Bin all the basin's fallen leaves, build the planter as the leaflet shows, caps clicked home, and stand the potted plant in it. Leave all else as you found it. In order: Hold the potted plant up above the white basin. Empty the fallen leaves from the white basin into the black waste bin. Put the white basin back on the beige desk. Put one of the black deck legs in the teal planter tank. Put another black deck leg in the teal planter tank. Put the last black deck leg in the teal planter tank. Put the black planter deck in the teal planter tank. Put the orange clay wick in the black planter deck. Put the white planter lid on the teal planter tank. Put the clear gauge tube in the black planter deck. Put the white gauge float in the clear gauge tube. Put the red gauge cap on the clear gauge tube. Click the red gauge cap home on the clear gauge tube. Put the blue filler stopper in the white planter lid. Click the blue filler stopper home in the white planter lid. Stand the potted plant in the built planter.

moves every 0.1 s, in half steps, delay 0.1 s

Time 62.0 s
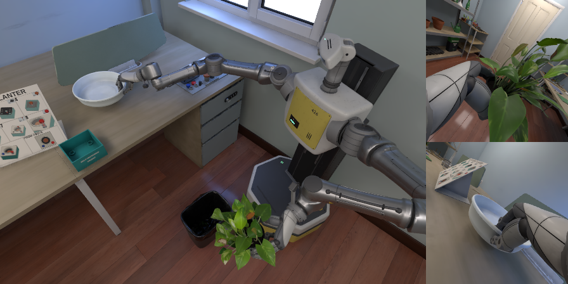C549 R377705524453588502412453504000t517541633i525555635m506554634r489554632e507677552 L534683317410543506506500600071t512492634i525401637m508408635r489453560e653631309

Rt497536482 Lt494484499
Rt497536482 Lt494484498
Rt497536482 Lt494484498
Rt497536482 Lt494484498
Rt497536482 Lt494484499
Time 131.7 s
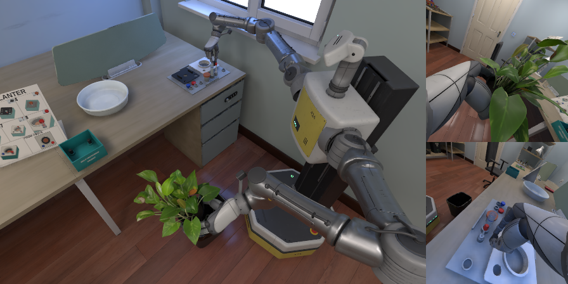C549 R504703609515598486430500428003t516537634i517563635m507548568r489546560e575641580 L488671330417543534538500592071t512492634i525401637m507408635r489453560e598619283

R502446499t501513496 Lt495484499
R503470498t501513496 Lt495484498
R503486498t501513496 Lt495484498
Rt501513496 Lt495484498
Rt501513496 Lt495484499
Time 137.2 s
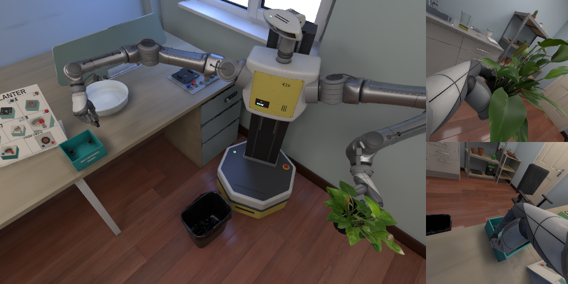C549 R365696451521598500498501400003t516537634i517563635m507549568r489547560e428641517 L610671327431543442436500577071t512492634i525401637m509408635r489453560e702619403

R483514427499538502500t501513496 Lt494484498
R483514427498536504500t501513496 Lt494484498
R484514430498536504500t501513496 Lt494484498
R486512438499532502500t501513496e499508472 Lt494484499
R489510449499528502500t501513496 Lt494484499
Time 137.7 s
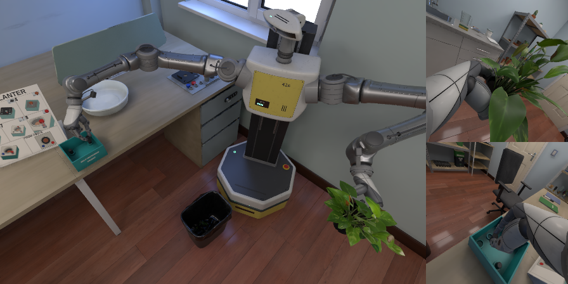C549 R360700432520598493465501406003t516537634i517563635m507549568r489547560e427645511 L610671327431543442436500577071t512492634i525401637m508408635r489453560e702619403

R492506464498520504500t501513496 Lt494484499
R496502477498512504500t501513496 Lt494484499
R499498490499506502500t501513496 Lt494484499
Rt501513496 Lt494484499
Rt501513496 Lt494484499
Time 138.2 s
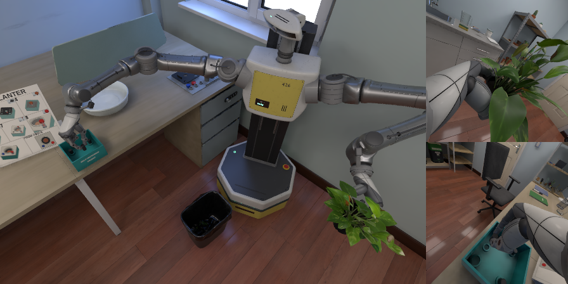C549 R358702423518598490451500413003t516537634i517563635m507549568r489547560e426646507 L610671327431543442436500577071t512492634i525401637m508408635r489453560e702618403

Lt494484498
Lt494484498
Lt494484498
Lt494484499m500514497
Lt494484499
Lt494484499
Lt494484499
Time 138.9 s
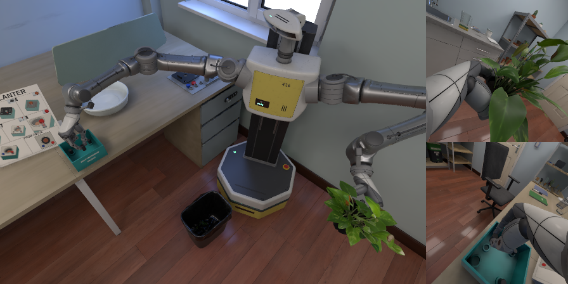C549 R358703423518598490451500413003t516537634i517563635m507549568r489547560e426646507 L610671327431543442436500577071t512492634i525401637m508408635r489453560e702618403

R504500502 Lt494484499
R503514504 Lt494484499
R501528503 Lt494483499
R502544501 Lt495483499
R502552501 Lt495483499
R502546501 Lt495484499
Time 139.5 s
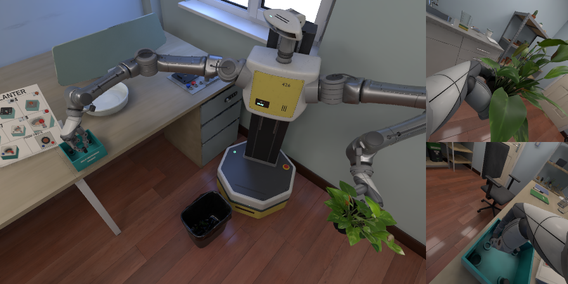C549 R358708423518598490451500413003t516537634i517563635m507549568r489547560e426649506 L610671327431543442436500577071t512492634i525401637m508408635r489453560e702618403

R504536502 Lt495484499
R504522502 Lt495484499
R504510502 Lt495484499
Lt495484499
Lt495484499
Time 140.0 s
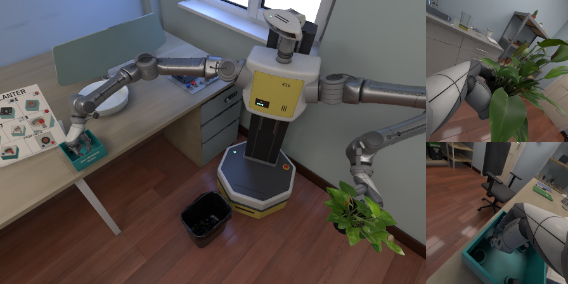C549 R358718423518598490451500413003t516537634i517563635m507549568r489547560e426653506 L610671327431543442436500577071t512492634i525401637m508408635r489453560e702618403

R501498503 Lt495484499
Lt495484499
Lt495484499
Lt495484499
R504502502 Lt495484499
R504506502 Lt495484499
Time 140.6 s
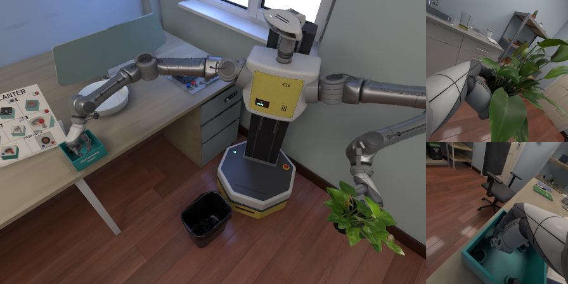C549 R357718423518598490451500413003t516537634i517563635m507549568r489547560e426653506 L610671327431543442436500577071t512492634i525401637m508408635r489453560e702618403

R502504501 Lt495484499
R502500501 Lt495484499
Lt495484499
Lt495484499
Rt501509497i502491497 Lt495484499
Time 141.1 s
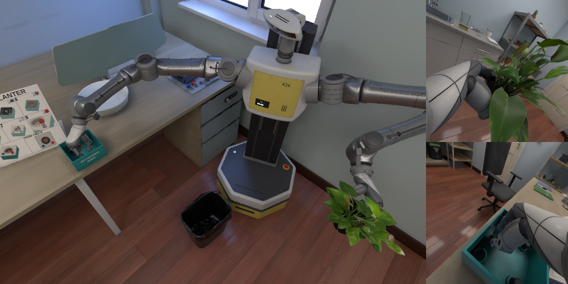C549 R358719423518598490451500413003t516537634i517563635m507549568r489547560e426654506 L610671327431543442436500577071t512492634i525401637m508408635r489453560e702618403

R502496501t500503499i500497499 Lt496484499
Rt500499500i500501500 Lt496484499
R502494501 Lt496484499
Rt500499500i500501500 Lt496484499
Rt500499500 Lt496484499
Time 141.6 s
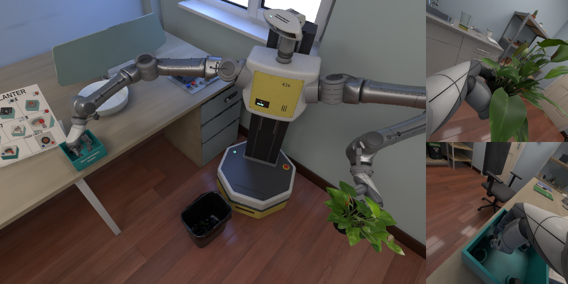C549 R357719423518598490451500413006t516535634i517565635m507549568r489547560e426654505 L610671327431543442436500577071t512492634i525401637m508408635r489453560e702618403

Rt499497500i499503500 Lt496484499
Lt496484499
Rm500500502r500499502 Lt496484499
Ri500502500r500498505 Lt496484499
R504492502m500498507r500497507 Lt496484499
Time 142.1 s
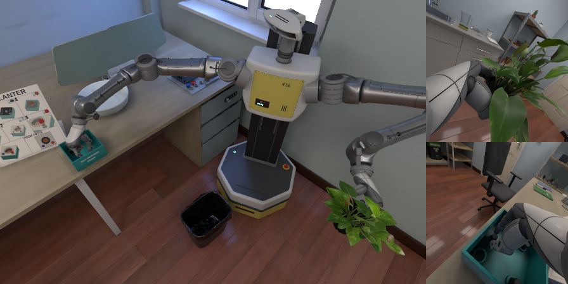C549 R357719423518598490451500413010t516532634i516568635m507549568r489546560e426653505 L610671327431543442436500577071t512492634i525401637m508408635r489453560e702618403

R504476502m500497507r500498507 Lt496484499
R501454503m500499508r500499506 Lt496484499
R496432507501494503500r500500504 Lt496484499
R496424511501486507500m499501504 Lt496484499
R501442507500478512500r500500501 Lt496484499
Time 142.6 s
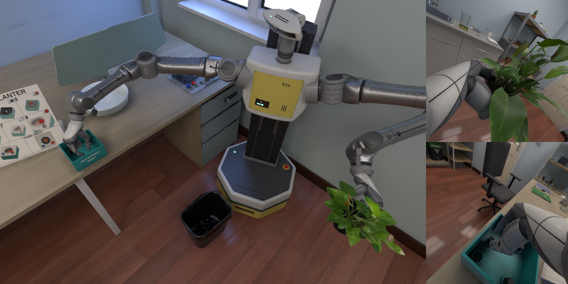C549 R357711424517598490452500412010t516532634i517570635m507547577r489543570e426650506 L610671327431543442436500577071t512492634i525401637m508408635r489453560e702618403

R508468502502470517500e499488493 Lt496484499
R512482500502466517500m500500501 Lt496484499
R512486500502466517500 Lt496484499m499514498
R513490498502466517500 Lt497484499
R513490498501464519500 Lt497484499
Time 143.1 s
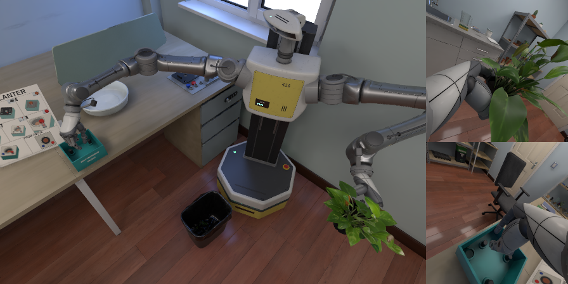C549 R358702424505600495477496403010t516532634i517570635m507547580r489543571e426647506 L610671327431543442436500577071t512492634i525401637m508408635r489453560e702619403

R514490499501464519500 Lt497484499
R513488500501466519500 Lt497484499
R513490500502466517500 Lt497484499
R512490500502468517500 Lt496484499
R512492500501470514500 Lt496484499
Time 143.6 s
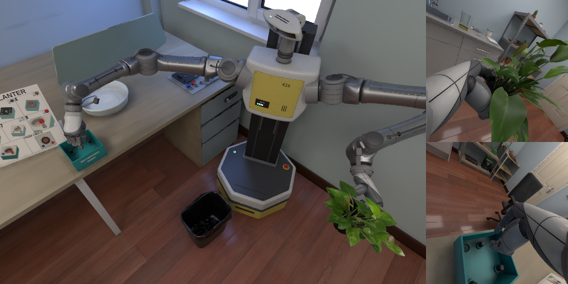C549 R360700424490599496509497401010t516532634i517570635m507547580r489543571e426647507 L610671327431543442436500577071t512492634i525401637m507408635r489453560e702619403

R509492500502474513500 Lt496484499
R509494500501482510500 Lt496484499
R506494501501488507500 Lt496484499
Lt496484499
Lt496484499
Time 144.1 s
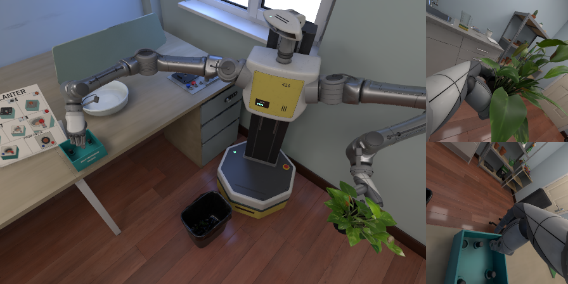C549 R361699423480598494530500405010t516532634i517570635m507547580r489543571e426647506 L610671327431543442436500577071t512492634i525401637m507408635r489453560e702619403

Lt496484499
Lt496484499
Rt500498500i500502500 Lt496484499
Rt499494500i500506500 Lt496484499
Rt499491500i500509500 Lt496484499
Rt498489500i499511500 Lt496484499
Rt498489500i499511500 Lt496484499
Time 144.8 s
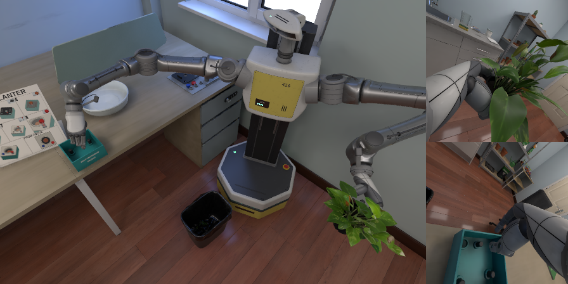C549 R361699423480598494530500405018t515527634i517575635m507547580r489543571e426647506 L610671327431543442436500577071t512492634i525401637m507408635r489453560e702619403

Rt498489500i499511500 Lt496484499
Rt498489500i500511500 Lt496484499
Rt498489500i500511500 Lt496484499
Rt498489500i500511500 Lt496484499
Rt498489500i500511500 Lt496484499
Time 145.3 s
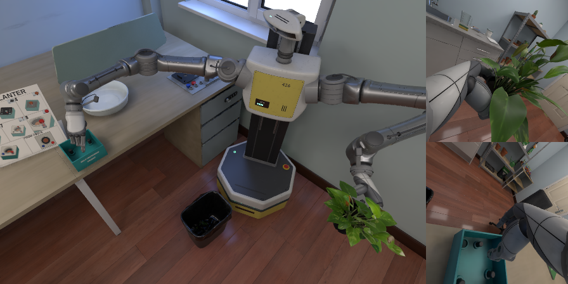C549 R361699423480598494530500405043t512510634i516592636m507547580r489543571e426647506 L610671327431543442436500577071t512492634i525401637m507408635r489453560e702619403

Rt498489500i500511500 Lt496484499
Rt498489499i500511499 Lt496484499
Rt499490499i501509499 Lt496484499
Lt496484499
Lt496484499
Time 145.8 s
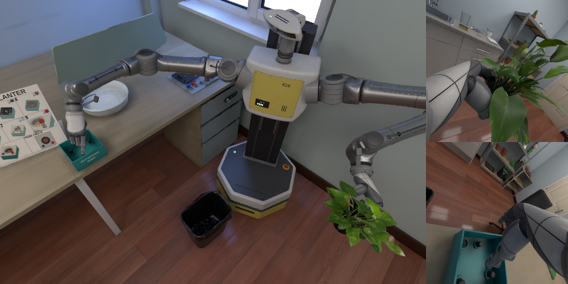C549 R361699423480598494530500405070t509493634i516610635m507547580r489543571e426647506 L610671327431543442436500577071t512492634i525401637m507408635r489453560e702619403

Ri500501500 Lt496484499
Lt496484499 B500503495
Lt496484499 B501508486
Lt496484499 B502514476
R504494500 Lt496484499 B502519467
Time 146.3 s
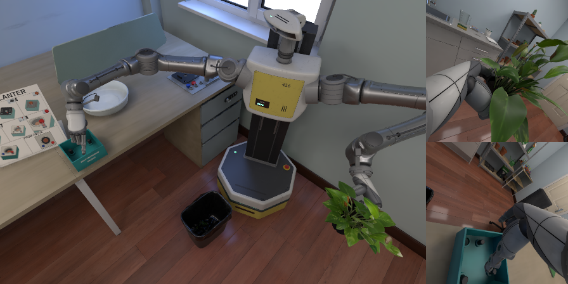C549 R361699427480598494529500404074t509490633i517612634m507547580r489543571e428647508 L608671326430543443437500578071t512492634i525401637m507408635r489453560e702619401

Lt496484499 B502524458
Lt496484499 B503529450
Lt496484499 B505533442
Lt496484499 B505537436
Lt496484499 B506540430
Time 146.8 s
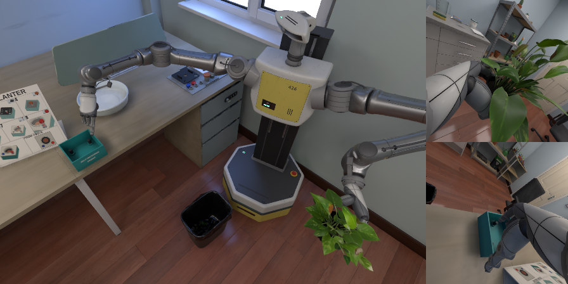C549 R364699457479598497513500401074t509490633i517612634m507547580r489543571e442647527 L591671318422543455450500587071t512491634i525401637m507408635r489453560e696619377

Lt496484499 B506543425
Lt496484499 B507545421
Lt495484499 B507547418
Lt495484499 B508548416
Lt495484499 B508548416
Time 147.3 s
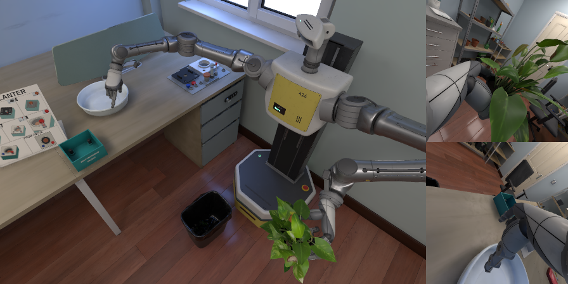C549 R379699507479598503485500401074t509490633i517612634m507547580r489543571e474647553 L560671311413543479476500597071t512491634i525401637m507408635r489453560e677619338

Lt495484498 B507547417
Lt495484498 B507546418
Lt495484498 B507545421
Lt495484499 B506543425
Lt495484499 B505540430
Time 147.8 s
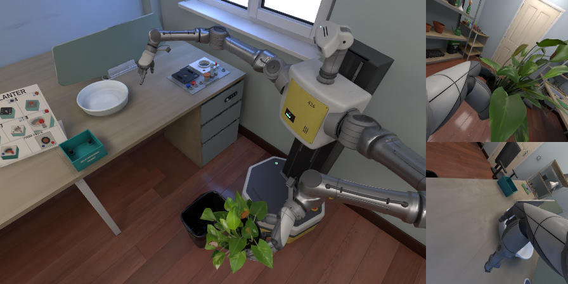C549 R411699555481598509456500410074t509490633i517612634m507547580r489543571e515647570 L525671314410543506506500600071t512491634i525401637m507408635r489453560e644619305

Lt495484499 B505536436
Lt495484499 B505532443
Lt495484499 B504528451
Lt495484499 B503524459
Lt495484499 B502518468
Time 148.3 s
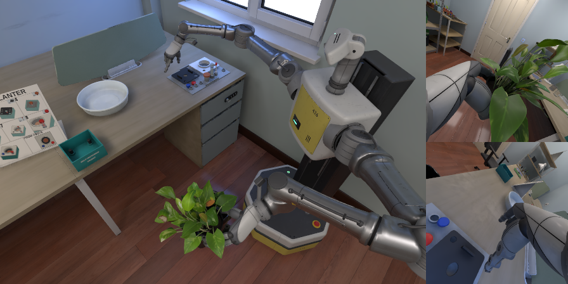C549 R444699583484598513437500422074t509490633i517612634m507547580r489543571e549647574 L500671322414543526529500596071t512491634i525401637m507408635r489453560e615619287

Lt495484499 B501513477
Lt495484499 B500508487
Lt495484499
Lt495484499
Lt495484499
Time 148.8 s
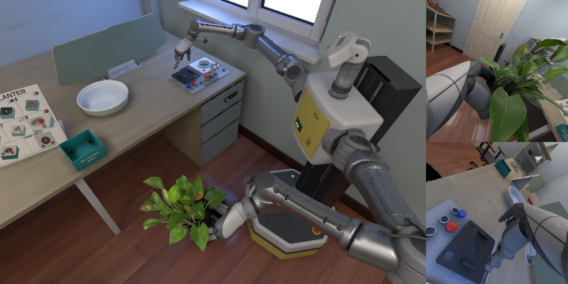C549 R456699590485598514432500427074t509490633i517612634m507547580r489543571e560647574 L493671326416543532536500593071t512491634i525401637m507408635r489453560e604619282

Lt495484499
Lt495484498
Lt495484498
Lt495484498
Lt495484499
Lt495484499
Lt495484499
Lt495484499
Lt495484499
Lt495484499
R506498501 Lt495484499
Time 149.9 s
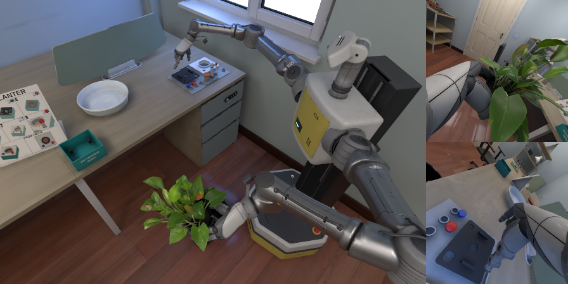C549 R455699590485598514432500427074t509490633i517612634m507547580r489543571e560647574 L493671326416543532536500593071t512491634i525401637m507408635r489453560e605619282

R511504510500502500500 Lt495484499
R513508518500504500500 Lt495484499
R513510518 Lt495484499
R511506514500502500500 Lt495484499
Lt495484499
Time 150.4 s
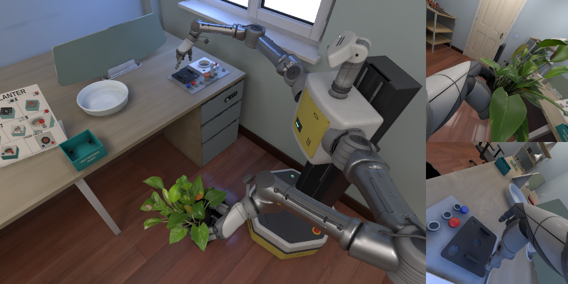C549 R458701593485598515430500428074t509490633i517612634m507547580r489543571e561647574 L493671326416543532536500593071t512491634i525401637m507408635r489453560e605619282

Lt495484498
Lt495484498
Lt494484498
Lt494484499
Lt494484499
Lt494484499
Lt494484499
Lt494484499
Lt494484499
Lt494484499
Lt494484498
Lt494484498
Lt494484498
Lt494484499
Lt494484499
Lt494484499
Lt494484499
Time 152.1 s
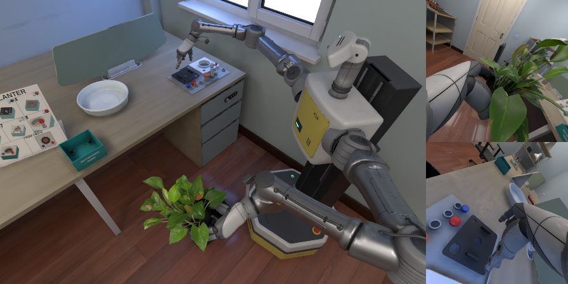C549 R458701594485598515430500429074t509490633i517612634m507547580r489543571e561648574 L493671326416543532536500593071t512491634i525401637m507408635r489453560e605619282

Lt494484499
Lt494484499
Lt494484498
Lt494484498
Lt494484498
Lt494484499
Lt494484499
Lt494484499
Lt494484499
Lt494484499
Lt494484499
Lt494484498
Lt494484498
Lt494484498
Lt494484499
Lt494484499
Lt494484499
Lt494484499
Lt494484499
Lt494484499
Lt494484498m501514497
Lt494484498
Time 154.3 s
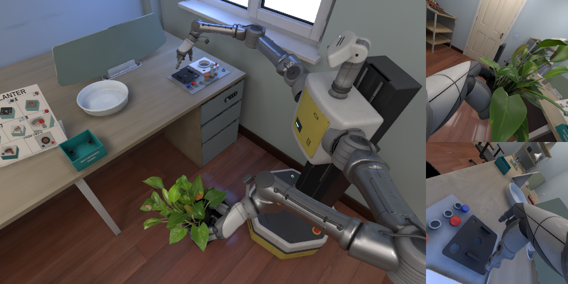C549 R458701594485598515430500429074t509490633i517612634m507547580r489543571e561648574 L493671326416543532536500593071t512491634i525401637m507408635r489453560e605619282

Lt494484498
R503502498 Lt494484499
R503514498 Lt494484499
R503530498 Lt494484499
R502546499 Lt494484499
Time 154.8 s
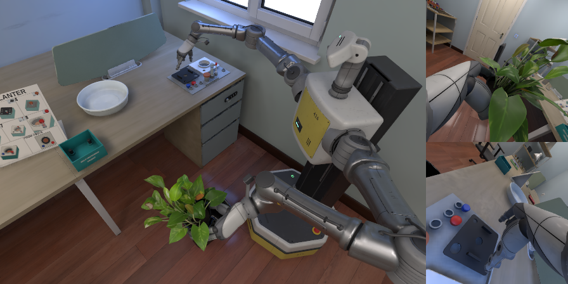C549 R458704594485598515430500429074t509490633i517612634m507547580r489543571e561648574 L493671326416543532536500593071t512492634i525401637m509408635r489453560e605619282

R503556498 Lt494484499m499513498
R502554496 Lt494484499
R503544498 Lt494484499
R502528499 Lt494484499
R503518498 Lt494484498
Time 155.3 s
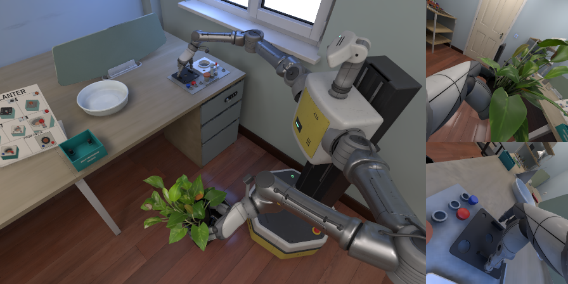C549 R458717594486598514430500429074t509490633i517612634m507547580r489543571e561654574 L493671326416543532536500593071t512492634i525401637m508408635r489453560e605619282

R503508498 Lt494484498m500514497
R502500499 Lt494484498
Lt494484499
Lt494484499
Lt495484499
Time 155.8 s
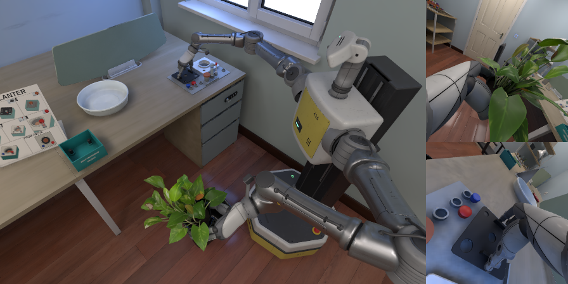C549 R458719594485598515430500429074t509490633i517612634m507547580r489543571e560656574 L493671326416543532535500593071t512492634i525401637m508408635r489453560e605619282

Rt501504501i500494501 Lt495484499
Rt501507501i499491501 Lt495484499
Lt495484499
Rt500502500i500499500 Lt495483499
Rt500512502i501488502m500500499r500500499 Lt495483499
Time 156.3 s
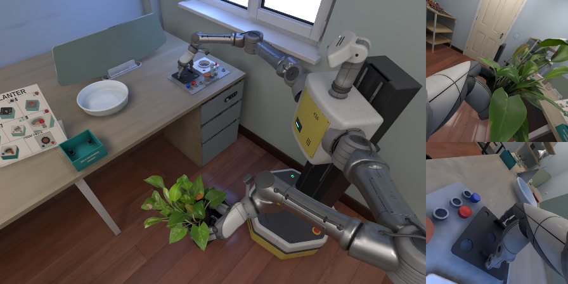C549 R458719594485598515430500429066t509494633i516606635m507547580r489543571e560656574 L493671326416543532536500593071t512492634i525401637m508408635r489453560e605619282

Rt500523503i501476503m500500496r500500497 Lt495484499
Rt500532502i501468501 Lt495484499
Rt500531502i501469501m500500497r500500497 Lt495484499
Rt500532501i501469500m500500497r500500497 Lt495484499
Rt500532501m500500497r500500497 Lt495484499
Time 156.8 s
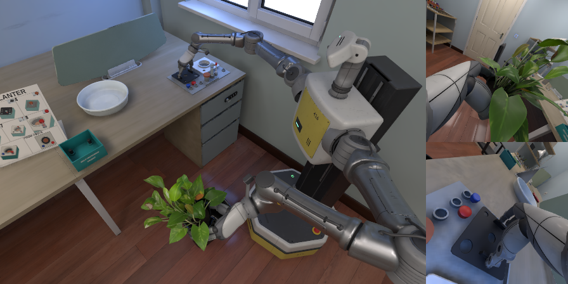C549 R458719594485598515430500429064t510495634i517604636m507547576r489543568e560656574 L493671326416543532536500593071t512492634i525401637m508408635r489453560e605619282

Rt500532501m500500497r500500497 Lt495484499
R503492498t500532501m500500497r500501497 Lt495484499
R503478498t500531501m500500497r500501497 Lt496483499m499513498
R502460499t500531501m500500497r500501497 Lt496483499
R502438499t500532501m500500497r500501498 Lt496484499
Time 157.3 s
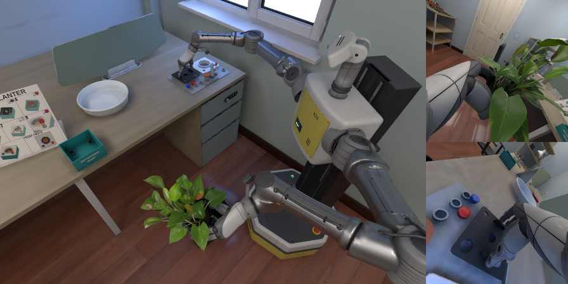C549 R458717594485598515430500429064t510495634i517603636m507547571r489544563e561655574 L493671326416543532536500593071t512492634i525401637m508408635r489453560e605619282

R503424498t500532501m500501498e499464498 Lt496484499m500514497
R503420498t500532501m500501498r500502499 Lt496484499
R503428498t500532501m500501499 Lt496484499
R502448499t500532501 Lt496484499
R502466499t500532501 Lt496484499
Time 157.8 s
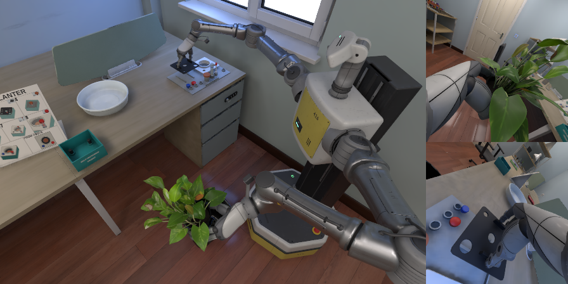C549 R458699594485598515430500429064t510495634i517603636m507548568r489547561e561647574 L493671326416543532535500593071t512492634i525401637m508408635r489453560e605619282

Rt500532501 Lt496484499
Rt500532501 Lt496484499
R503496498t500532501 Lt496484499
Rt500532501 Lt496484499
Rt500532501 Lt496484499
Rt500532501 Lt496484499 B500497505
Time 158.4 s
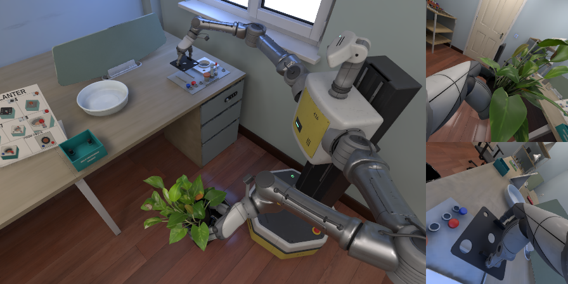C549 R458697594485598515430500429064t510495634i517603636m507548568r489547560e561646574 L493671326416543532536500593071t512492634i525401637m508408635r489453560e605619282

Rt500532501 Lt496484499 B499492514
Rt500532501 Lt496484499 B499487524
Rt500532501 Lt496484499 B499482532
Rt500532501 Lt496484499 B499477540
Rt500532501 Lt496484499 B499472549
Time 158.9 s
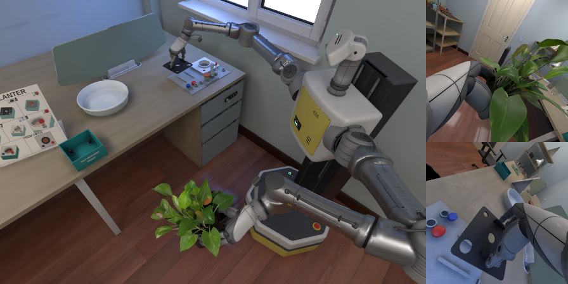C549 R446696586484598513436500423064t510495634i517603636m507548568r489547560e552646574 L501671321414543525528500596071t512492634i525401637m508408635r489453560e614619286

Rt500532501 Lt496484499 B499468557
Rt500532501 Lt496484499 B499464564
Rt500532501 Lt496484499 B499461569
Rt500532501 Lt496484499 B499458575
Rt499532501 Lt496484499 B500457578
